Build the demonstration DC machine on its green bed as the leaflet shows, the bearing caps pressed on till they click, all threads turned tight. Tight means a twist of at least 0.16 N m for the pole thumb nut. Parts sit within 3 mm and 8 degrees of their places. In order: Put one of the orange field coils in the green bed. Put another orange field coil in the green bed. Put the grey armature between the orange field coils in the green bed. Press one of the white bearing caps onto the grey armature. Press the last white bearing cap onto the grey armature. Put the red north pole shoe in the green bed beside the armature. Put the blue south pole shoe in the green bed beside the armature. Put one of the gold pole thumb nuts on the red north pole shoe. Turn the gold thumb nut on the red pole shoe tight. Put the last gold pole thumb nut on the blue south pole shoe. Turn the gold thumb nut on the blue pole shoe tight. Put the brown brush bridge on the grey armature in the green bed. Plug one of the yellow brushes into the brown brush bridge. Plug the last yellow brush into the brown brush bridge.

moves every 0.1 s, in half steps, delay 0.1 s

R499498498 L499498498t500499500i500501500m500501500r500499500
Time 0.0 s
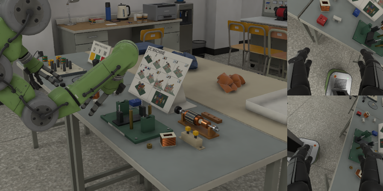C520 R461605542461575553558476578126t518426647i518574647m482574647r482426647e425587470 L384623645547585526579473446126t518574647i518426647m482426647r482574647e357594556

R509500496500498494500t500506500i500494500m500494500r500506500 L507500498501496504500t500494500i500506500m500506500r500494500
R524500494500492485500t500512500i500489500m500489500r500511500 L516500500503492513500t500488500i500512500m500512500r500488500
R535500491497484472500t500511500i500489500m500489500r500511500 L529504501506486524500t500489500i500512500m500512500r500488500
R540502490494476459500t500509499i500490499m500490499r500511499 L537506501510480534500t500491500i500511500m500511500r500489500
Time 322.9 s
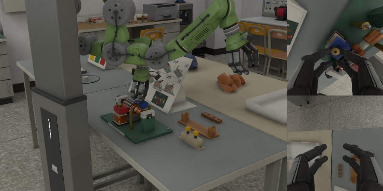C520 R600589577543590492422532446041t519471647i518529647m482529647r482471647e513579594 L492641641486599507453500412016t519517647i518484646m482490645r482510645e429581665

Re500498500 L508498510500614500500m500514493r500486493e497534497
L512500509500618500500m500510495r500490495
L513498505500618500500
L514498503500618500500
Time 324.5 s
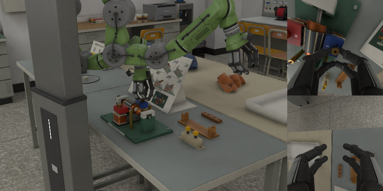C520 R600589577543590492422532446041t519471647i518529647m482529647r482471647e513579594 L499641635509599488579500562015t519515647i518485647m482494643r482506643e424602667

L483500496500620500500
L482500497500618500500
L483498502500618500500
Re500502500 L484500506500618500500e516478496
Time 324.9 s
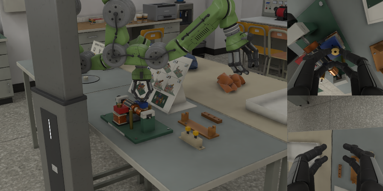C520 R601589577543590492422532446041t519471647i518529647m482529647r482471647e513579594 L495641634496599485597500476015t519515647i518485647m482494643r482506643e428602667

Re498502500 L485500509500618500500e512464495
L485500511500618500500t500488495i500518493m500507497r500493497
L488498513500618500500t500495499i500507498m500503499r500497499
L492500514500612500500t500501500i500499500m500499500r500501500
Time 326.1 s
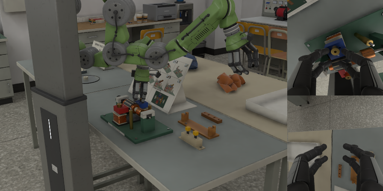C520 R601589577543590492422532446041t519471647i518529647m482529647r482471647e513579594 L492641637485599496528500404031t518523647i518477646m482481646r482519646e431596665

L505496489500384500500i500501500m500497501r500503501
L507498489500382500500
L508498492500382500500
L512498495500382498500
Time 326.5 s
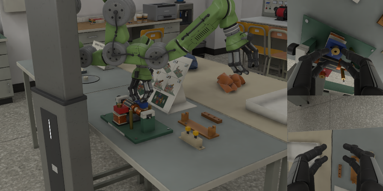C520 R601589577543590492422532446041t519471647i518529647m482529647r482471647e513579594 L494640635493599486592501461029t518522647i518477646m482479647r482521647e427595667

L513500497500382498500
L513500499500384500500
L512498503500384500500
L511498507500382500500
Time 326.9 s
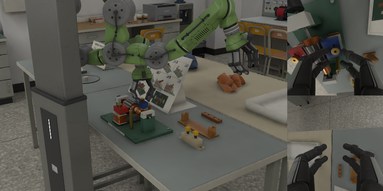C520 R601589577543590492422532446041t519471647i518529647m482529647r482471647e513579594 L498640635505599486593501537029t518522647i518478646m482478647r482522647e423595668

L510498511500382498500
L507498512500382498500
L503500513500382500500
L500500515500382500500
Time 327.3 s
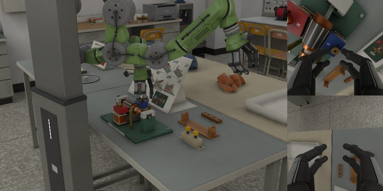C520 R600589577543590492422532446041t519471647i518529647m482529647r482471647e513579594 L501640638515599497518500598029t518522647i518478646m482478647r482522647e421591668

L496498515500382500500
L492498514500382500500e510496492
Re500498502 L488500515500382500500e515502491
L486500513500382500500e517496490
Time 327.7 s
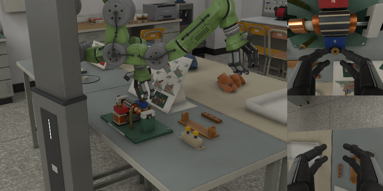C520 R601589577543590492422532446041t519471647i518529647m482529647r482471647e513579594 L499640641511599510435500576029t518522647i518478646m482478647r482522647e422590666

L485498509500382500500e519490490
L484500506500382500500
L483500502500380500500e521486491
L482498499500380500500t500497500i500503500m500504500r500496500e518492492
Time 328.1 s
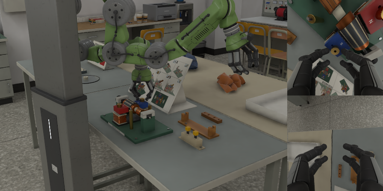C520 R601589577543590492422532446041t519471647i518529647m482529647r482471647e513579594 L496640643499599515400500496029t518522647i518478646m482478647r482522647e426587665

L483498496500382500500t500491500i500508500m500505500r500495500
Re500500500 L484500492500380500500t500490500i500510500m500505500r500495500e513478497
L486502490500380500500t500495500i500505500m500506500r500495500
L488502491502394500500t500501500i500499500m500505500r500495500
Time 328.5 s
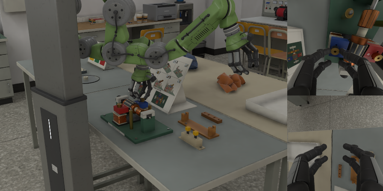C520 R601589577543590492422532446041t519471647i518529647m482529647r482471647e513579594 L493641641487599509441499419017t518516647i518483647m482484647r482516647e429582664

L493500494500438500500t500495498i500505498m500504498r500496498
L498500500500490500500t500489496i500514495m500510495r500490495
L500500506500546500500t500484493i500521491m500516492r500484492
L504500509500588498500t500484493i500521491m500515493r500485493
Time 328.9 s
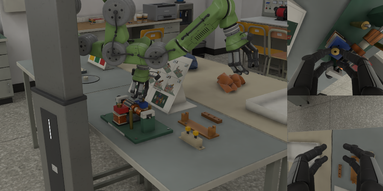C520 R601589577543590492422532446041t519471647i518529647m482529647r482471647e513579594 L492641641486599507451499413016t518515647i518484647m482493643r482507643e429581665

Re500498500 L508498510500604498500t500484493i500521491m500510496r500490496e494532499
L510498509500608500500t500485494
L511498505500608500500
L512498503500608500500
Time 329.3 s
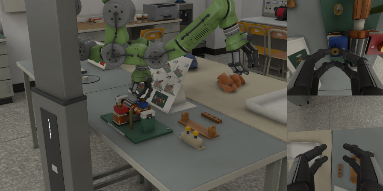C520 R601589577543590492422532446041t519471647i518529647m482529647r482471647e513578594 L495641643496599515403500475015t519515647i518484646m482494643r482506643e427588664

L513498499500608500500
L511498497500608500500
L510498494498608500500
L509498490498608500500
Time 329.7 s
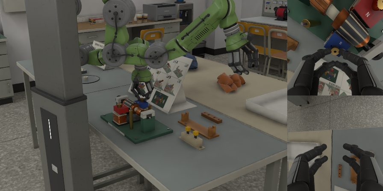C520 R601589577543590492422532446041t519471647i518529647m482529647r482471647e513578594 L499641642508599513415500553015t519515647i518484646m482494643r482506643e425595665

L507498487500608500500
L505498487500608500500
L502498486500608500500
L498498485500608500500
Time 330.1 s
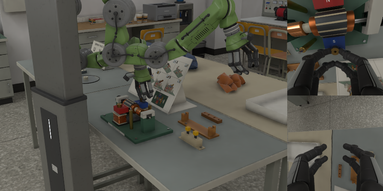C520 R601589577543590492422532446041t519471647i518529647m482529647r482471647e513578594 L501641640515599503481500598015t519515647i518484646m482494643r482506643e423600667

L495498486500608500500
L491498485500608500500
L489498487500608500500
L486498490498608500500
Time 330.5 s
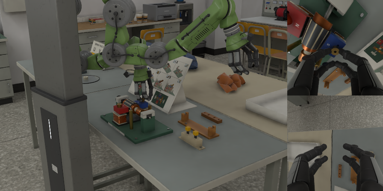C520 R601589577543590492422532446041t519471647i518529647m482529647r482471647e513578594 L500641636513599491558500581015t519515647i518484646m482494643r482506643e423602667

L484498492500608500500
L483498494500608500500t500489496i500515495m500506497r500493497
L482500497500608500500t500497499i500504499m500502499r500498499
L484500500500598500500t500501500i500499500m500499500r500501500
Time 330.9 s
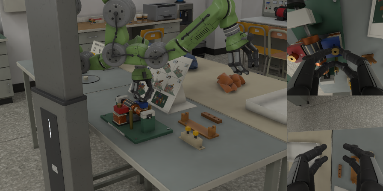C520 R601589577543590492422532446041t519471647i518529647m482529647r482471647e513578594 L497641634502599484599500513016t519516647i518484647m482494643r482506643e425603667

L488500499500558500500i500499500m500499500
Lt499501500i500498500m500498500r500502500e512512495
L498500501500502500500t499502500i500497500m500498500r500502500
Re502498500 Lt499505499i500493500m500492501r500508501e507508498
